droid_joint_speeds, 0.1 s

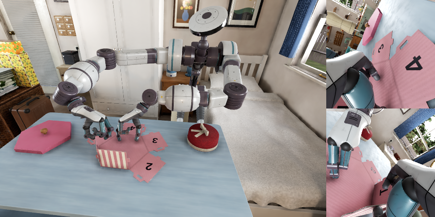R joints -55 114 80 68 144 -64 -101, 824 -499 953, 36 15 -92, 11 97 20, 30, tips 26 23 135, 24 94 137, 8 55 93. L joints 110 -4 -91 84 44 -54 11, 705 -404 868, 48 5 -88, -17 98 -4, 44, tips 13 -15 151, 21 -104 153, 8 -54 93. Torso joints 374. Camera 1352 -170 1461, -85 -6 -52, -9 100 2

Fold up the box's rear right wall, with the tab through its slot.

[0.02, -0.03, -0.01, 0.10, -0.03, 0.05, 0.05, 0.74, 0.000, 0.000, 0.000, 0.000, 0.000, 0.000, 0.000, 0.000, 0.000, 0.00, 0.01, 0.00, 0.01, 0.00, 0.00, 0.00, 0.76, 0.000, 0.000, 0.000, 0.000, 0.000, 0.000, 0.000, 0.000, 0.000, 0.000]
